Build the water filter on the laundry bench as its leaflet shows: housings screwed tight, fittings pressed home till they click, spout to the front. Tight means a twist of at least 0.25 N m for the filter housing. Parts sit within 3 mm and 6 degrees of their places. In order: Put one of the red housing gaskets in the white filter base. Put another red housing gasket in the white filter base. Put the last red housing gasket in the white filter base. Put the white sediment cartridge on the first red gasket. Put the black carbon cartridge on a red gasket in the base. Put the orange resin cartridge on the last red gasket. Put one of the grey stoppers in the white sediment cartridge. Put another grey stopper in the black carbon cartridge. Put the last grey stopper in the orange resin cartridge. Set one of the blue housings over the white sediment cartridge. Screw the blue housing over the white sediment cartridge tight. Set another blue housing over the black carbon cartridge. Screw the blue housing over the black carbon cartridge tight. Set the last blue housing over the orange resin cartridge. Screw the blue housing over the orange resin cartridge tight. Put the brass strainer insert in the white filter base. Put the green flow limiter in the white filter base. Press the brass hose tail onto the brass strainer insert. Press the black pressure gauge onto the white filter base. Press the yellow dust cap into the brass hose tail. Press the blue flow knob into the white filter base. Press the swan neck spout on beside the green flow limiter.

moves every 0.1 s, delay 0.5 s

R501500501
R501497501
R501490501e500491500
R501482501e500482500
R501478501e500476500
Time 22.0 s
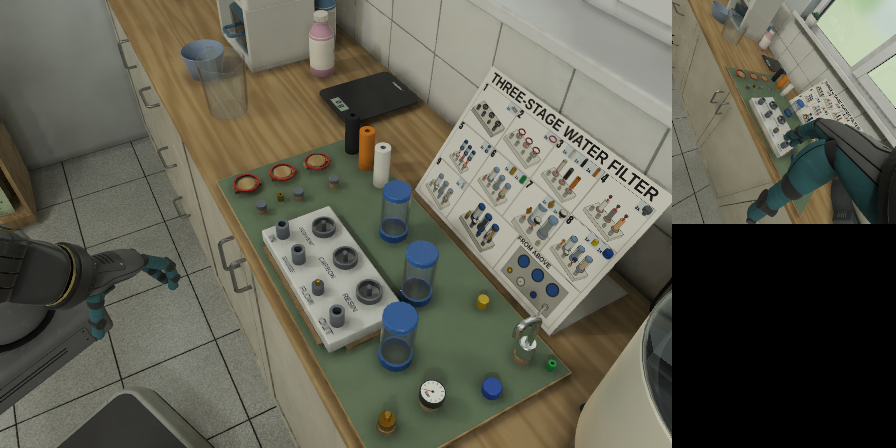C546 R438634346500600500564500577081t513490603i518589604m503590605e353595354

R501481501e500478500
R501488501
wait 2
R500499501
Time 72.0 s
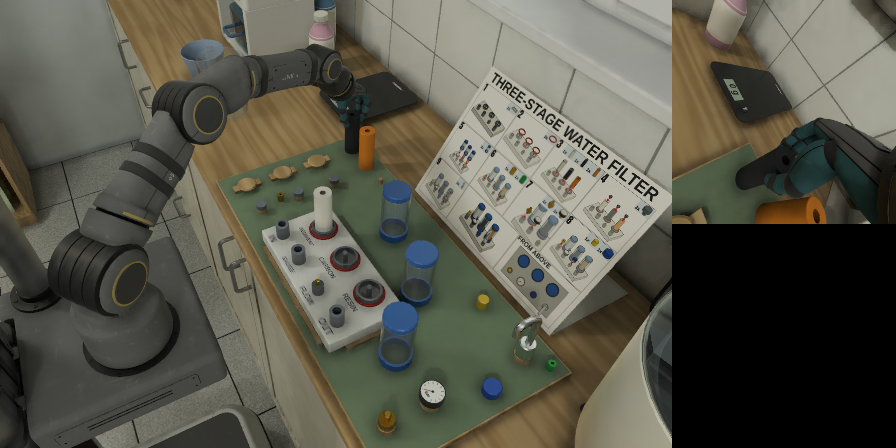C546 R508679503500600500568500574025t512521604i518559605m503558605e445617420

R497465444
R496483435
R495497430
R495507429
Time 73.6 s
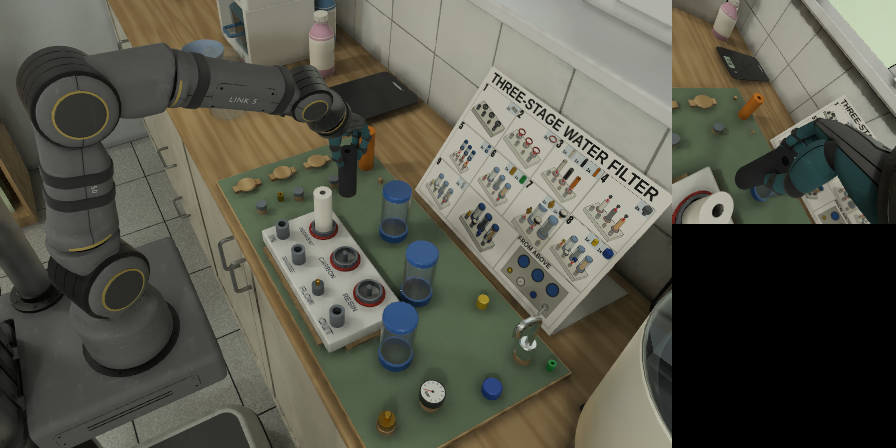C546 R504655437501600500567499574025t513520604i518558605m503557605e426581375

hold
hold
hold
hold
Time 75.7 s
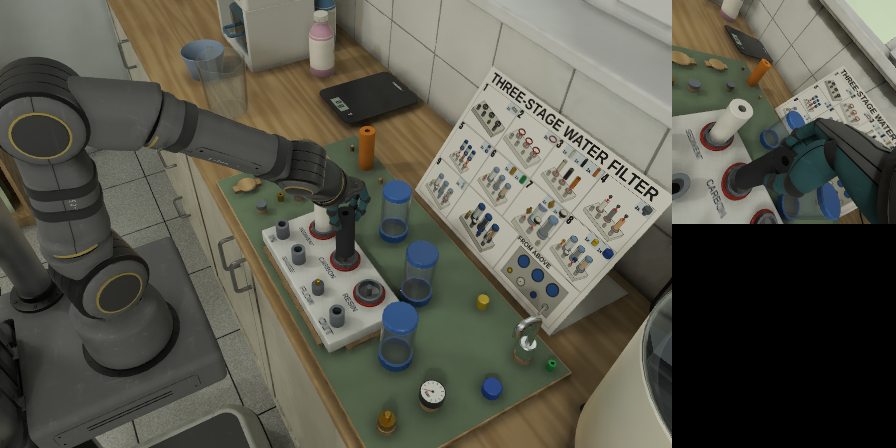C546 R503667413500600500567500574025t513520604i518558605m503557605e424581369

hold
Rt501508498i499495499m500498499
Rt500499500i500499500m500499500
Ri500501500m500501500
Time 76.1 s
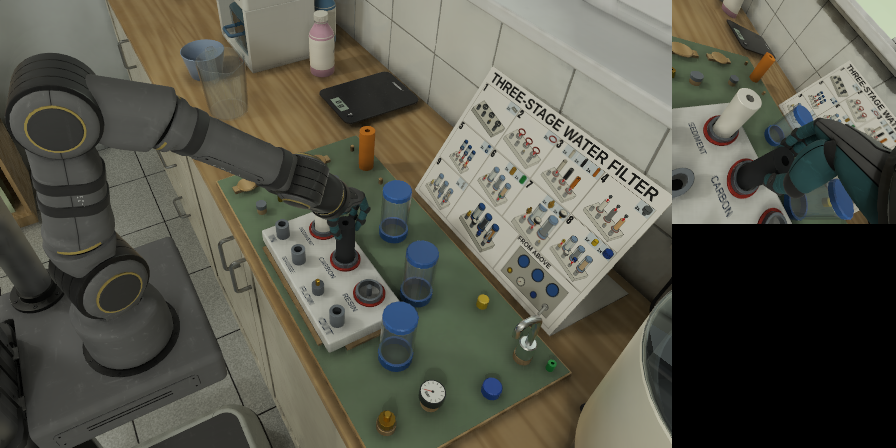C546 R503672413500600500567500574025t513520604i518558605m503557605e426581371

Rt500499500i500502500m500502500
R500501500t500499500i500503500m500503500
Rt500497500i500503500m500503500
Rt500492500i500508500m500509500
Rt500491500i500508500m500510500
Ri500506500
Rt500497500
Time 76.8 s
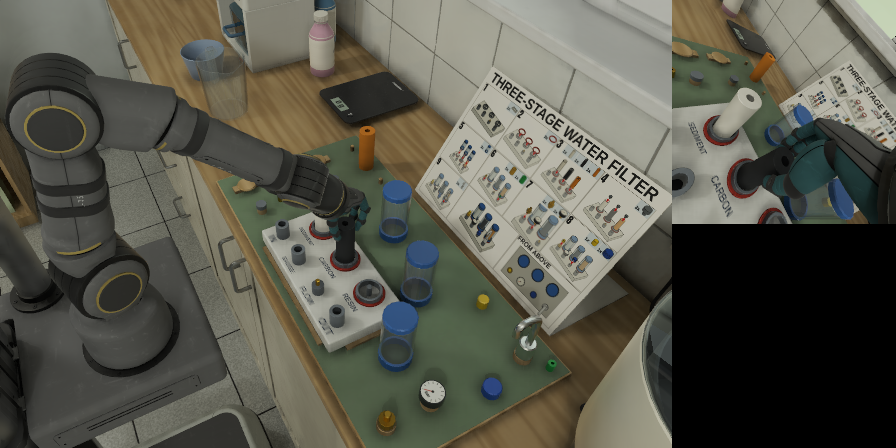C546 R503672413500600500567500574028t512518604i518560605m503558605e426581371

hold
hold
R501493500
R501483500
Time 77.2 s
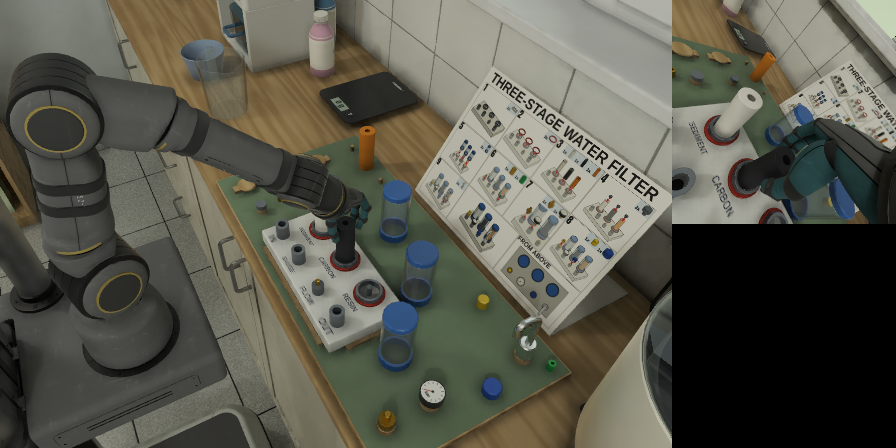C546 R502673413500600500568500574042t512512604i518567605m503566605e426581371

R501468502
R502455506
R504452517
R507459532
R509474547
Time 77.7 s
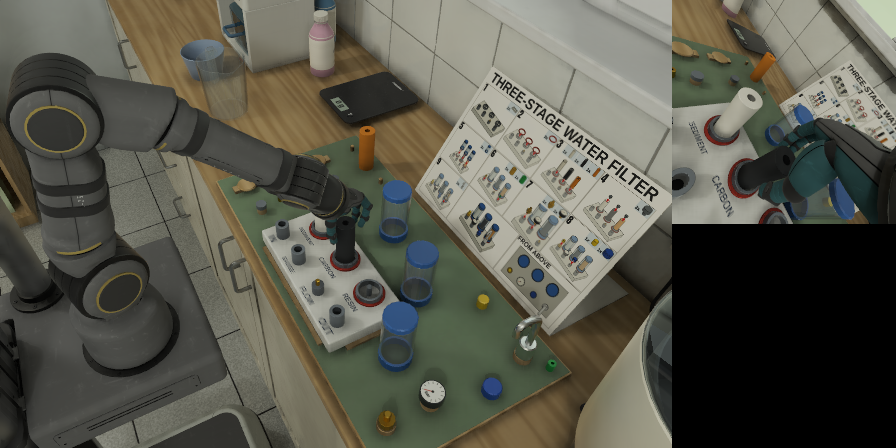C546 R502672413500600500567500574048t512509604i518569605m503570605e426581371

R511492557
R511505561
R511512562
R511514562e523511541
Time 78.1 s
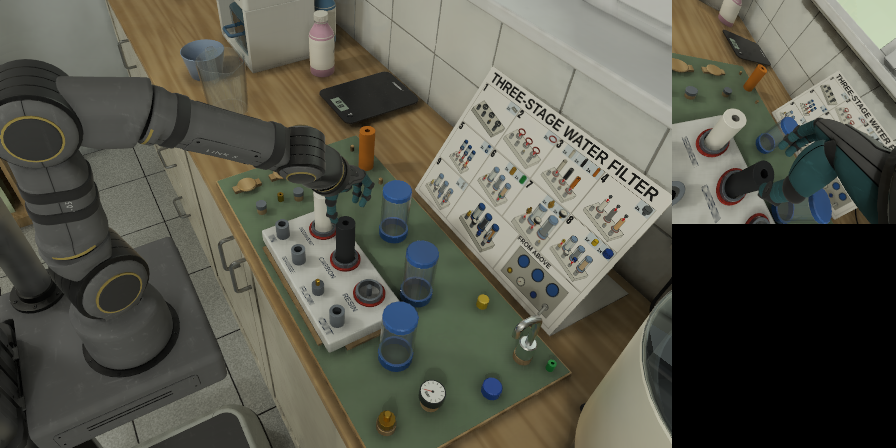C546 R503659415500600500567500574048t512509604i518569605m503570605e421580367

R511515562
R511515562
R512515562
R512515561
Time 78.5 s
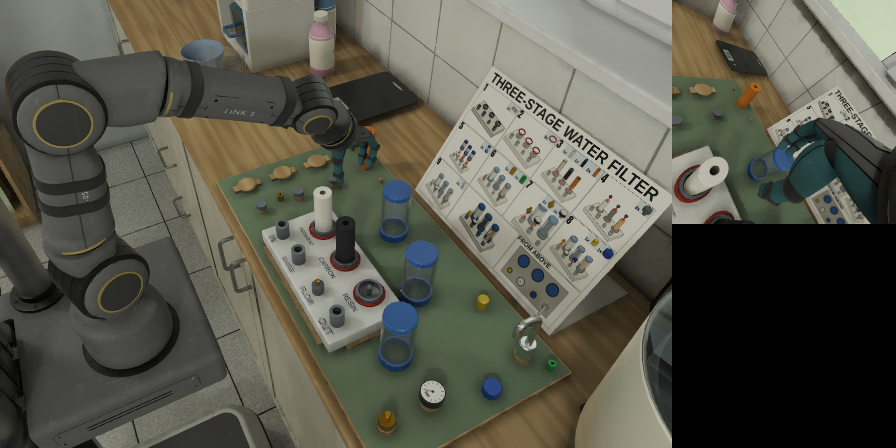C546 R506654432500600499568501574048t512509604i518569605m503570605e426581374

R512515561
R511516560
R511516558
R509517547
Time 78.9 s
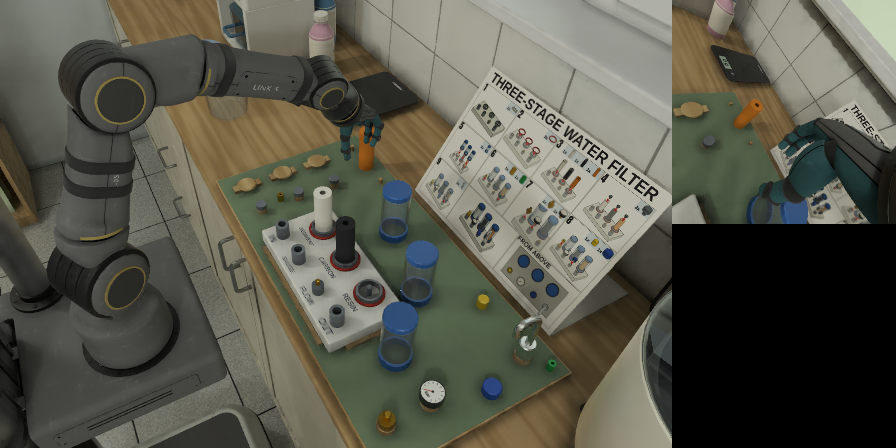C546 R509658454499600499568501574048t512509604i518569605m503570605e434586389

R506519532
R504517516
R502511506
hold
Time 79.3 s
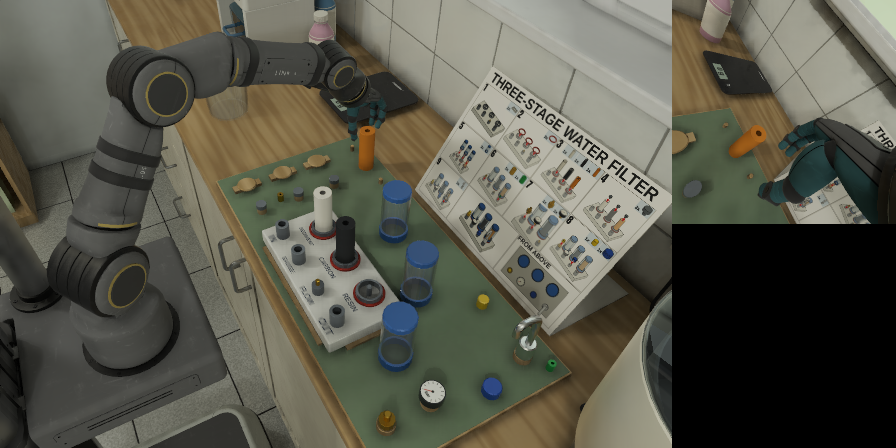C546 R513664475499600499568501574048t512509604i518569605m503570605e441596404

hold
hold
hold
hold
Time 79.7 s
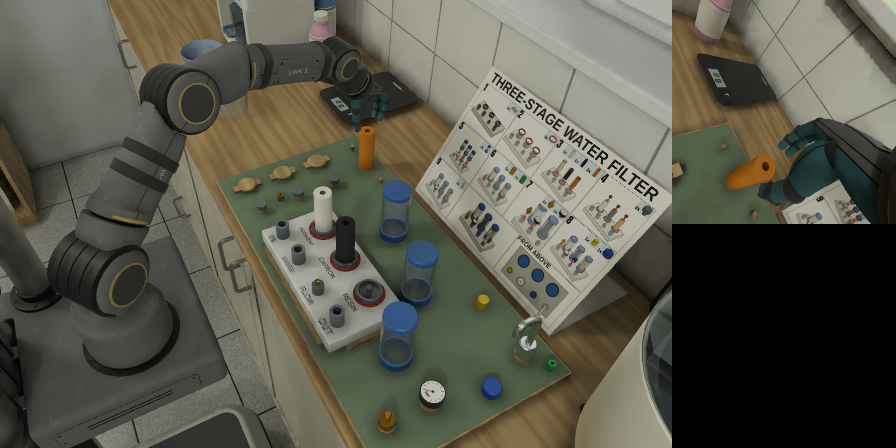C546 R515670488500600499568501574048t512509604i518569605m503570605e445606413

hold
R501499498
hold
hold
R500499499
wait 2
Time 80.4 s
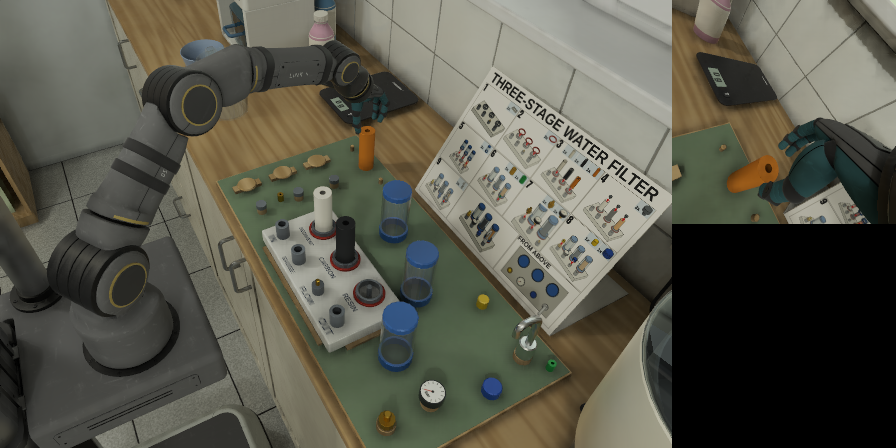C546 R515671488500600500568500574048t512509604i518569605m503570605e445607413

R500508499
R500518500
R500524500
R500523500
R500516499
hold
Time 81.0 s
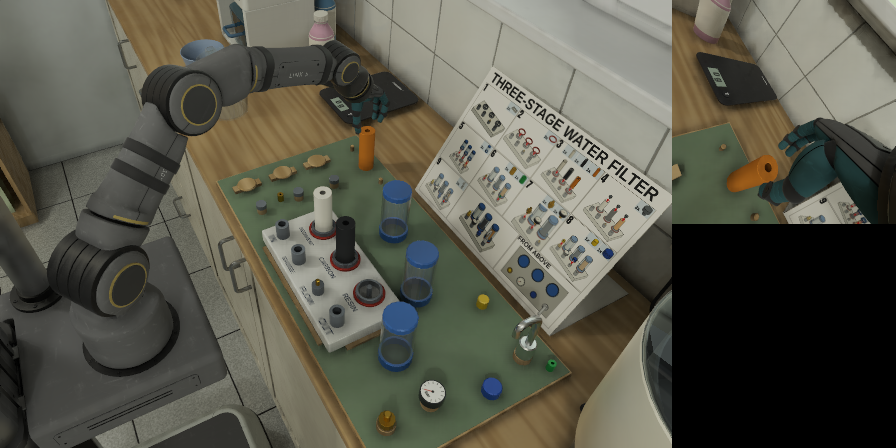C546 R515671488500600500568500574048t512509604i518569605m503570605e445607413

hold
hold
hold
Rt500507500i500494500m500494500
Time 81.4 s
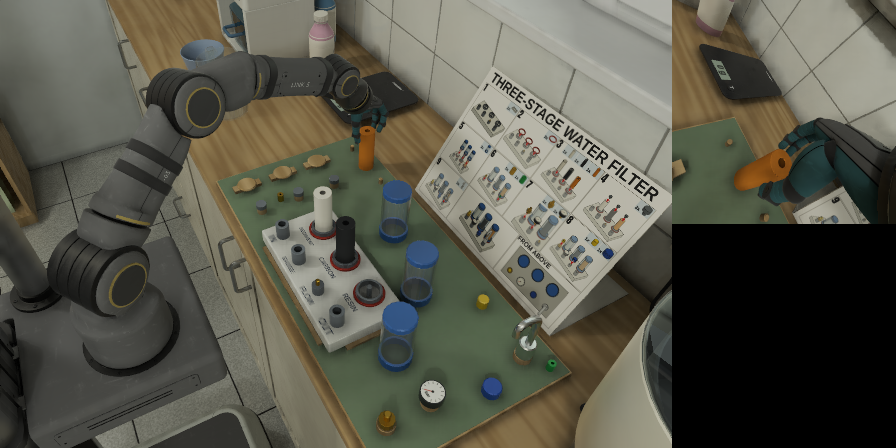C546 R515678488500600500568500574048t512509604i518569605m503570605e446609414

Rt500512500i500489500m500489500
Rt500513500i500488500m500488500
Rt501502500i499499500m500499500
Rt501506499i499496499m500499499
Rt501512497i499493498m500498499
Rt501517496i500488498m500494499
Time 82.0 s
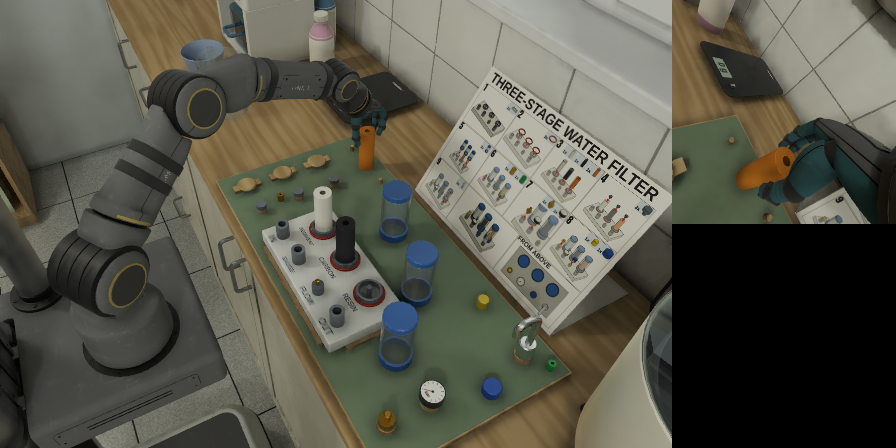C546 R515680488500600500568500574046t512510605i518569605m503569605e446609414

Rt501515496i500489498
R500493499i500488497m501494498
R500480499t502515496
R500463496m501495499
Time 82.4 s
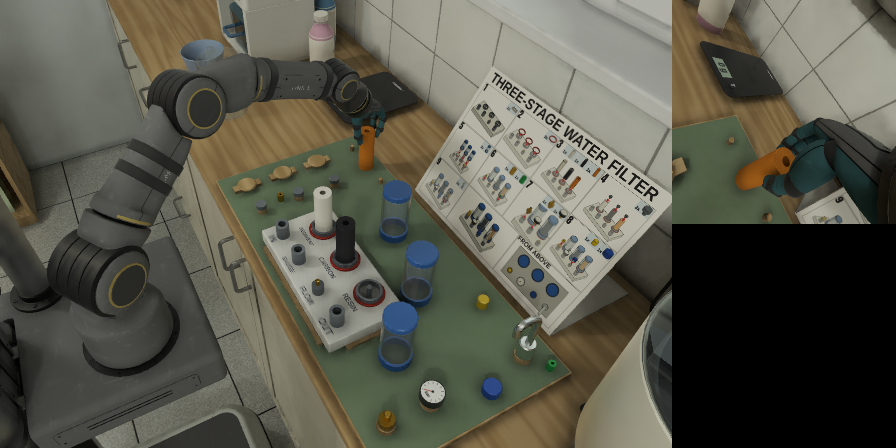C546 R515680488500600500568500574030t513519605i518561605m503562605e446609414

R500448490
R499442479500501500500
R499444465500502500500
R499454451500503500500e481465469
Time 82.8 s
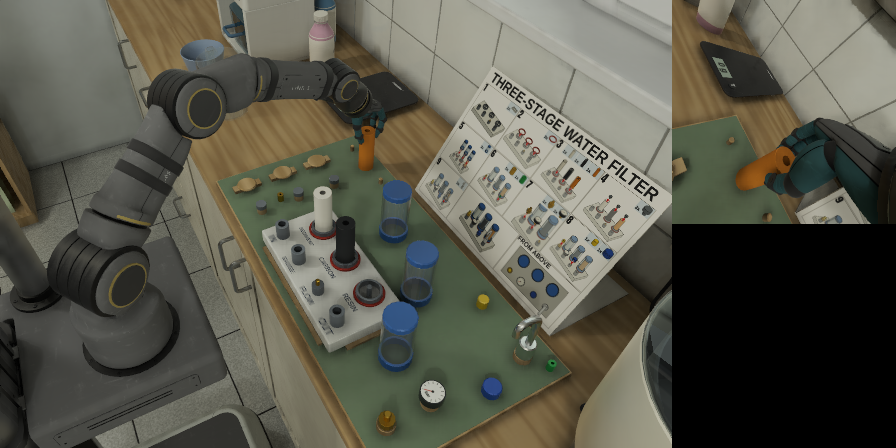C546 R515679488500600500568500574026t512521604i518560605m503559605e446609414

R498467440500503501500
R497479433500503501500
R497486430500504501500
R498490429499504500500
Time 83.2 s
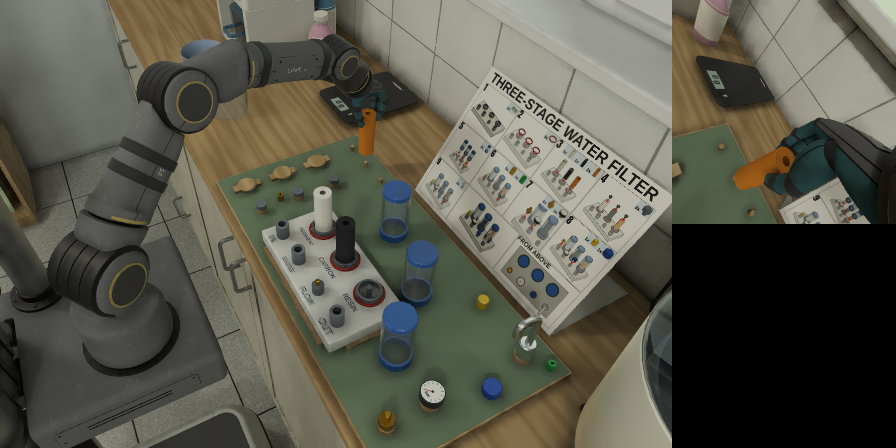C546 R515665486500600500568500574026t512521604i518559605m504559605e444603410

R498491429499504500500
R498492428499504500500
R498492428500504501500
R498492428500504501500t503516496m500495498
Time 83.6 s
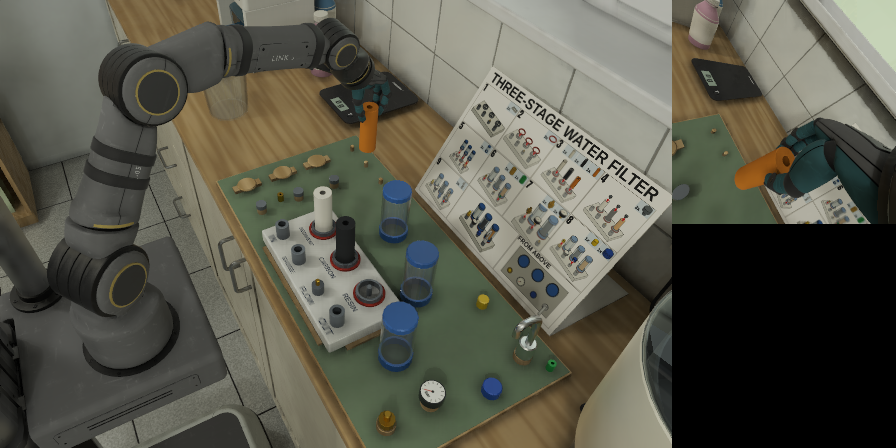C546 R514652468500600500570499571025t512521604i518559605m504559605e438591398

R498492429499503501500
R498493429499503501500
R498496430499504501500
R498504434
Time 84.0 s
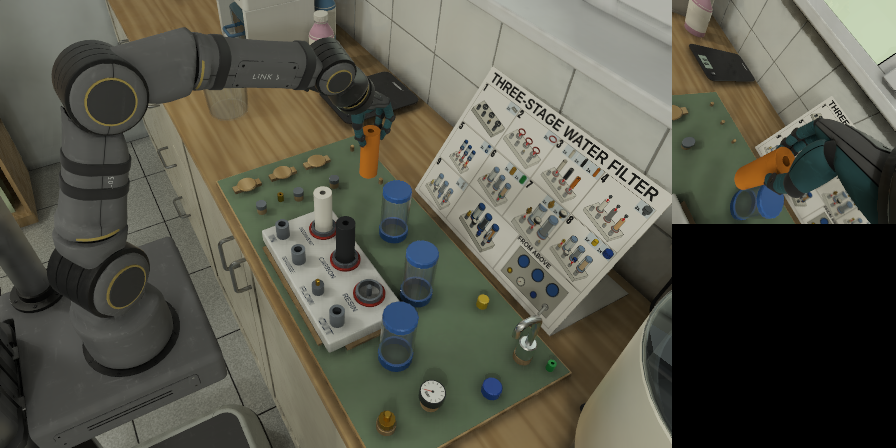C546 R514648444501600500573499568025t512521604i518559605m504559605e431584383

R498516440499503500500
R499529452499503500500
R499540465
R500543478
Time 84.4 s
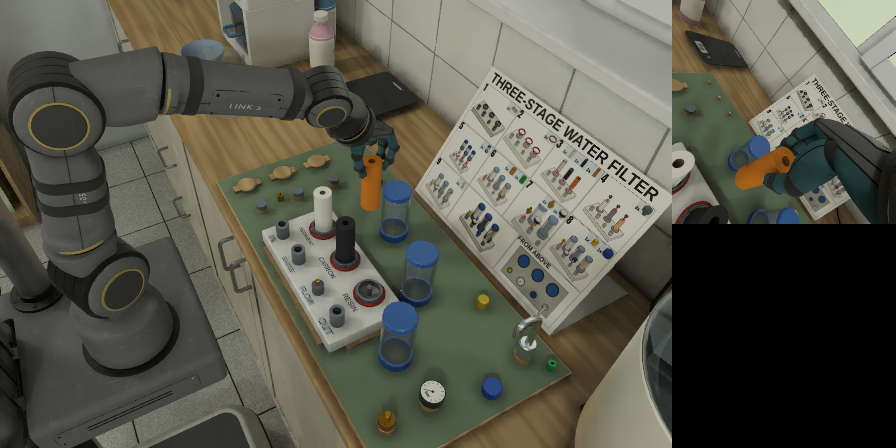C546 R513645419500600500576499565025t513521604i518559605m503558605e425581371

R501539488
R501528495
R501515498
hold
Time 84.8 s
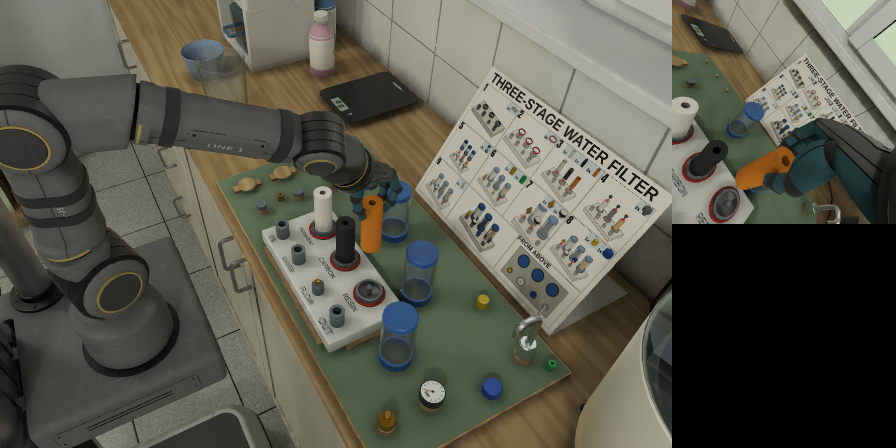C546 R513650398500600500578500562025t513521604i518559605m503558605e420580364

R501501499
hold
R501500500
hold
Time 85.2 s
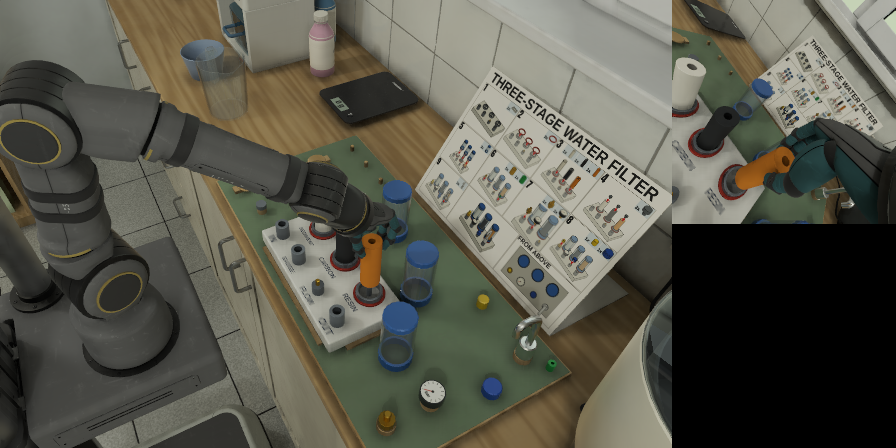C546 R513663393500600500579500561025t513521604i518559605m503558605e424581367

hold
hold
R500500501
R500500502
hold
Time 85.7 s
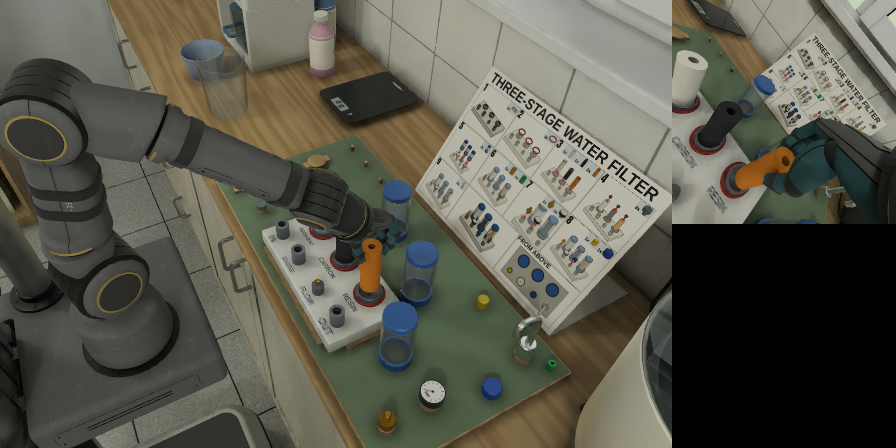C546 R513664393500600500579500561025t513521604i518559605m503558605e425581368

R501500501
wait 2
R501508500
R501516500
R501521499
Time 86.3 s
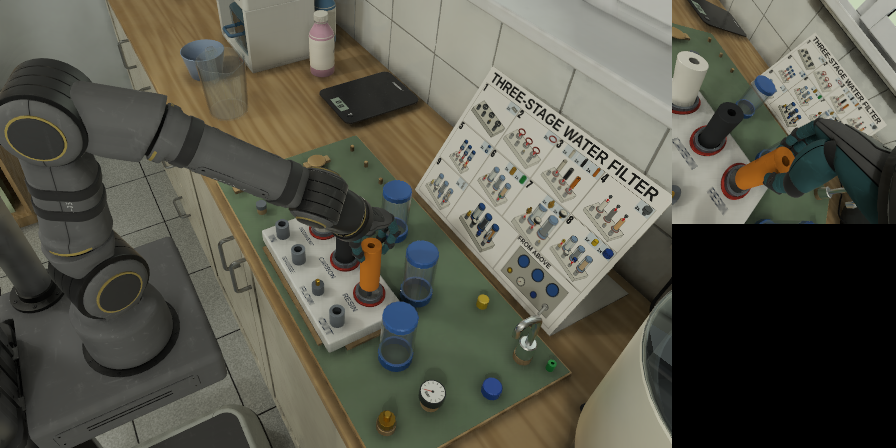C546 R512665393500600500579500561025t513521604i518559605m503558605e425581368

R501520499
R500514499
R500507500
hold
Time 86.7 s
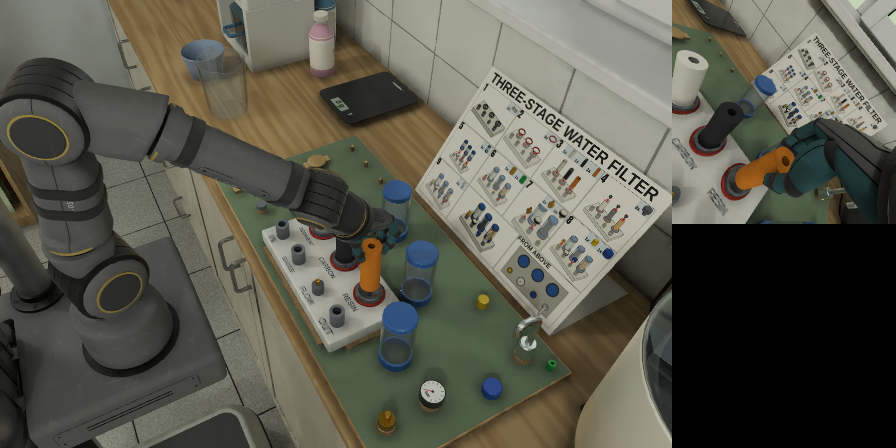C546 R513666393500600500579500561025t513521604i518559605m503558605e425581368

hold
Rt502512497i499492498m500497499
Rt501504500i500497500m500499500
Rt500499500i500501500m500501500
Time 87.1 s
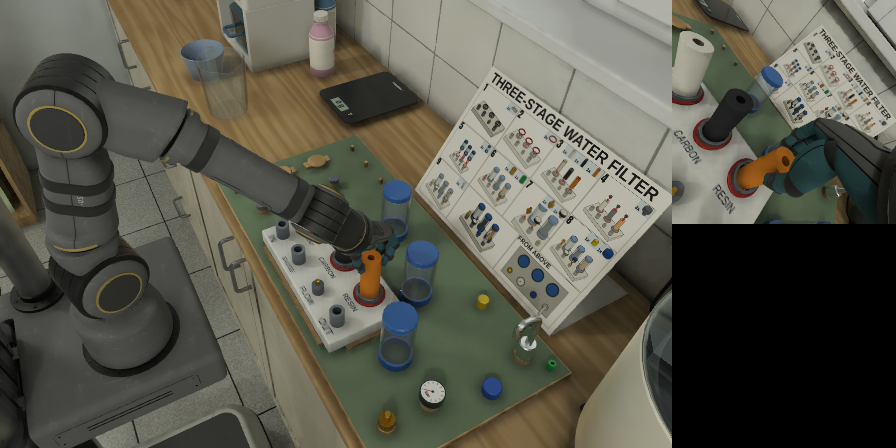C546 R513672393500600500579500561025t513521604i518559605m503558605e429581372

Rt500499500i500501500m500501500
Rt500498500i500502500m500502500
Rt500498500i500502500m500503500
Rt500494500i500506500m500506500
Rt500492500i500507500m500508500
Rt500494500i499505500m500506500
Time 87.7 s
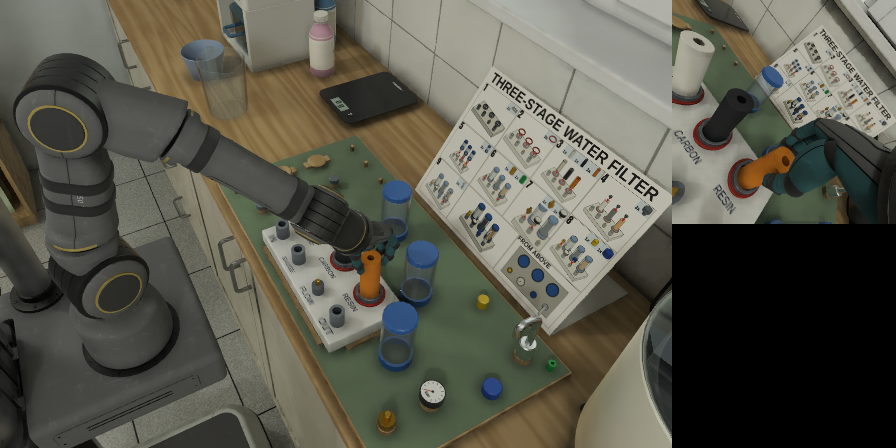C546 R513672393500600500579500561029t513519605i518561605m503560605e429581372

hold
hold
hold
R501498500
R501489500
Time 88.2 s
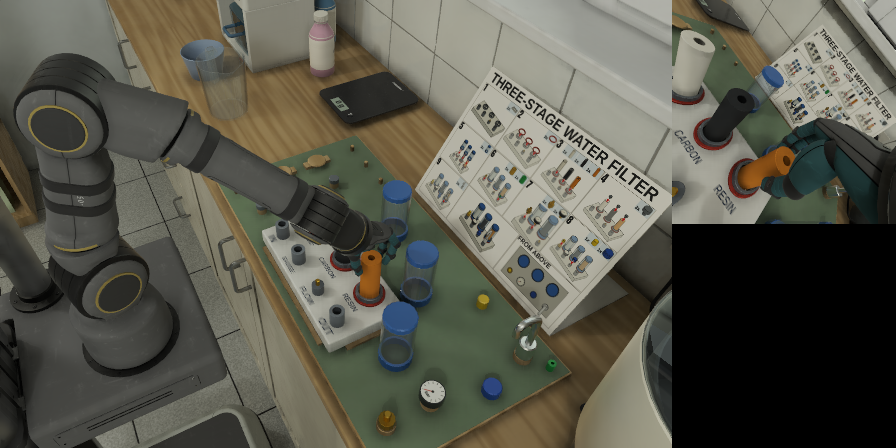C546 R513672393500600500579500561039t513514605i518566605m503565605e429581372

R500476501
R496461505501498500500
R490454511500496500500
R479463523500490500500
R469480535500485500500
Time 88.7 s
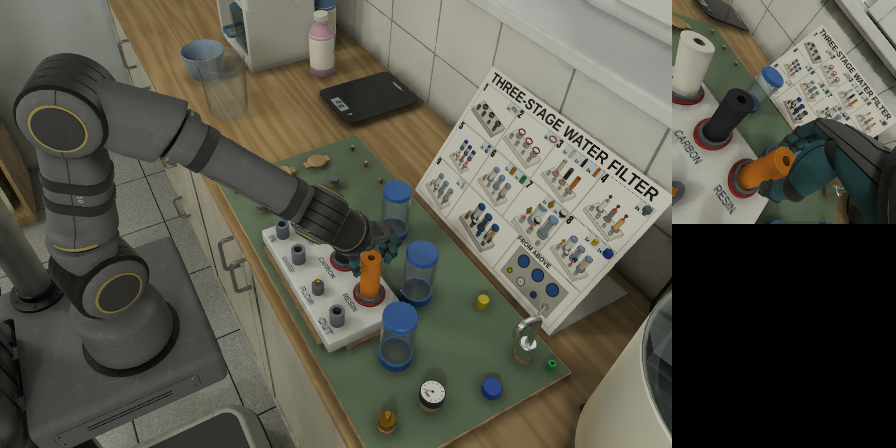C546 R513672393500600500579500561044t513511605i518568605m503568605e429581372

R462498544500481501500e487501483
R459508547500480501500
R459513548500480501500
R459514547500480500500
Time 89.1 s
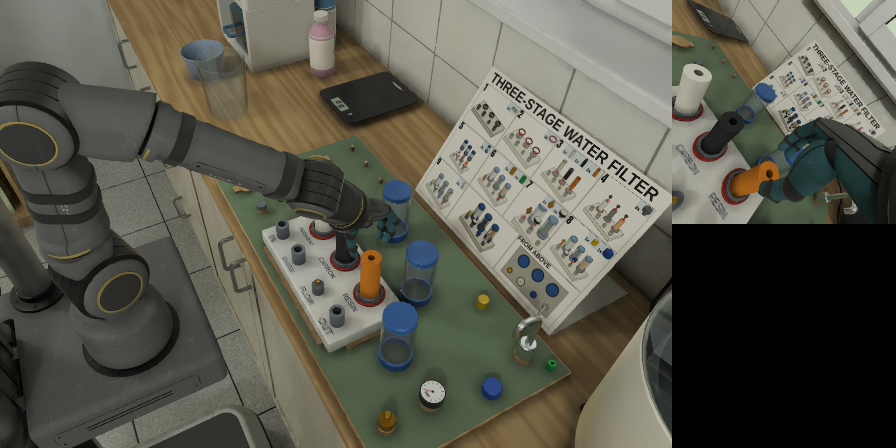C546 R510659396500600500577500564044t513511605i518568605m503568605e423580366

R459514548500480500500
R458515547501480501500
R458515547501480501500
R458515547501479501500
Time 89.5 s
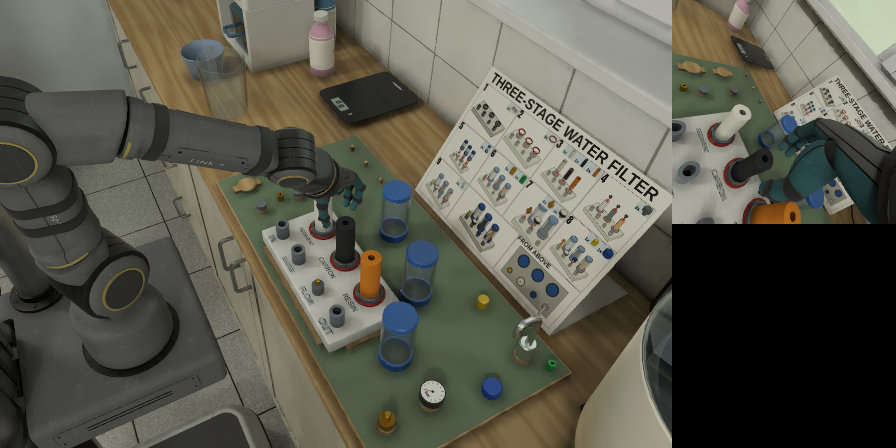C546 R497658410500600500562500578044t513511605i518568605m503568605e417581360

R459515547500480500500
R460517546500480500500
R463523542500482500500
R468530536501485501500
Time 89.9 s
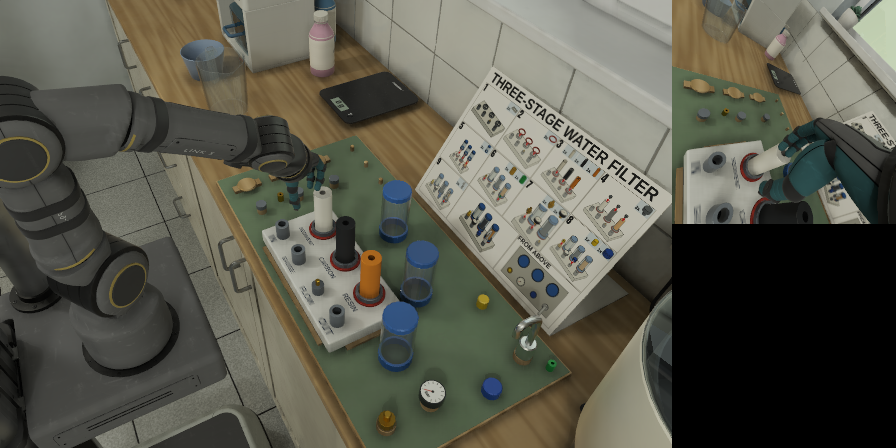C546 R483663426500600500542500591044t513511605i518568605m503568605e418581360

R477538527501488501500
R484542519501492500500
R492539511
R497532504500498500500
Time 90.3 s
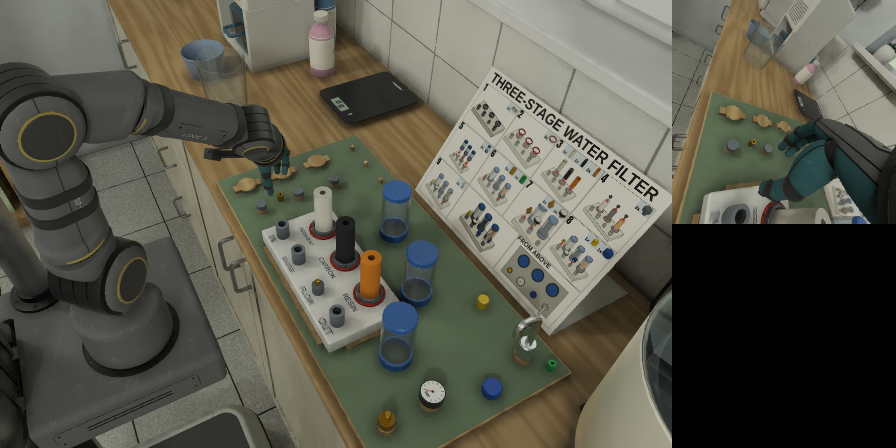C546 R468669442500600499519501598044t513511605i518568605m503568605e421580366

R500519501
R501509499
hold
hold
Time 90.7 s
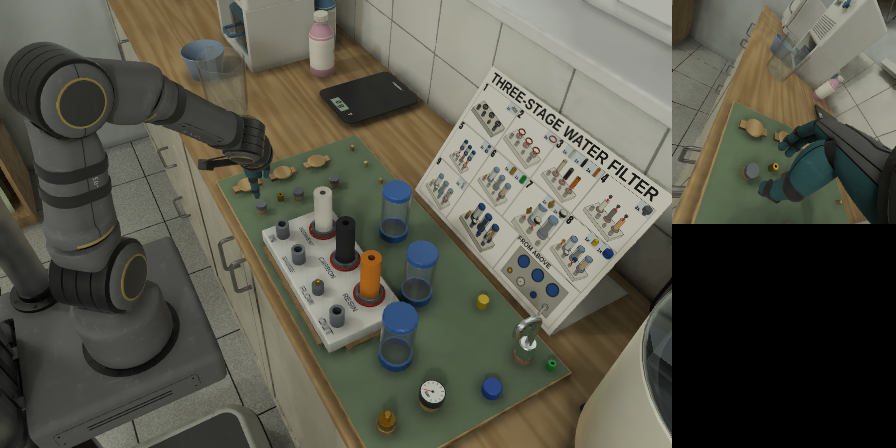C546 R460682451500600500505500600044t513511605i518568605m503568605e424581380

hold
hold
hold
hold
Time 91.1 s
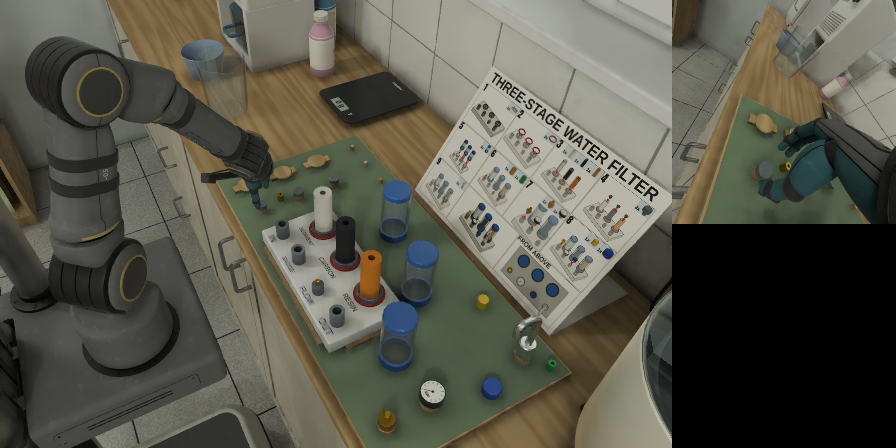C546 R459688452500600499504501600044t513511605i518568605m503568605e426584387

R500499499
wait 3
R502506500t500504500i500497500m500498500
R502513500i500499500m500499500
R502517500t500509499i500495500m500498500
R501516500t500502500i500497500m500496500
R501511499t500505499i500496500m500498500
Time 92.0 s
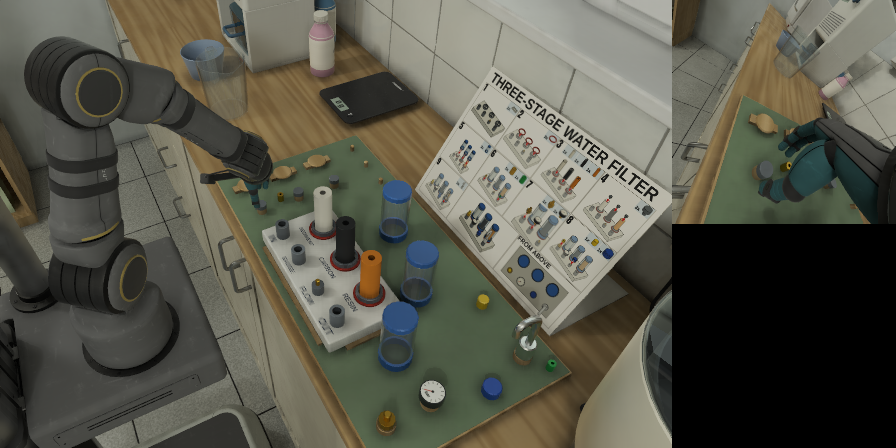C546 R459688452500600500504500600044t513511605i518568605m503568605e426583387

Rt500498500i500499500m500498500
Rm500499500
Ri500501500
hold
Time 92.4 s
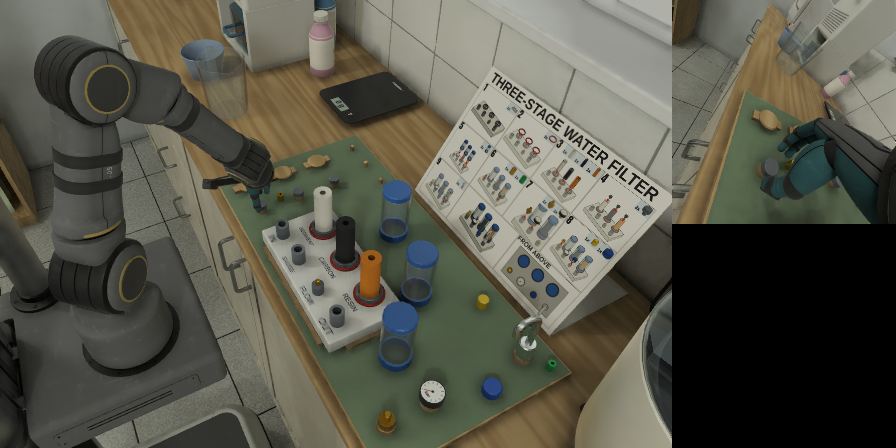C546 R460692452500600499504501600037t513517604i517565605m503567605e427585390

Rt500502500i500497500m500498500
Rt500508500i500491500m500492500
Rt500511500i500488500m500489500
Rt500511500i500489500m500488500
Rt500503500i500494500m500495500
